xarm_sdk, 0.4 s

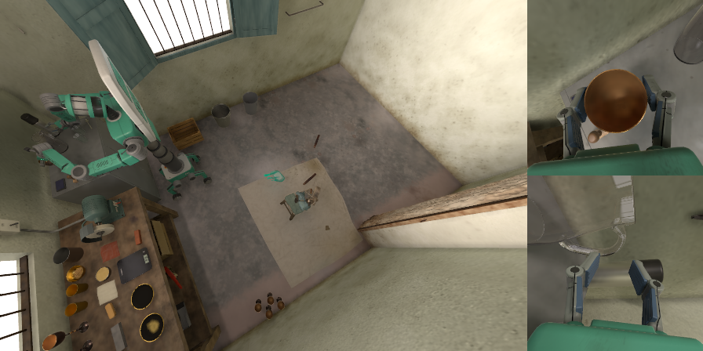R 649 -444 1065, 97 -22 -14, 4 -42 91, 44. L 700 -93 1104, 65 -30 -70, -42 -91 0, 71. Base. Camera -416 1308 2349, -20 -32 -93, -86 52 1
right.set_servo_cartesian([649.4, -444.5, 1065.3, 98.8, -23.4, 73.7])
right.set_gripper_position(319)
left.set_servo_cartesian([699.5, -92.6, 1104.2, 180.0, -45.9, -24.7])
left.set_gripper_position(523)
base.move(0.0, 0.0, 0.0)

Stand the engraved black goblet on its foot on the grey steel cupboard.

right.set_servo_cartesian([654.3, -437.1, 1067.6, 90.9, -13.6, 83.2])
left.set_servo_cartesian([698.4, -92.6, 1087.9, 180.0, -45.9, -24.7])
left.set_gripper_position(452)
base.move(0.1, 0.0, 0.0)
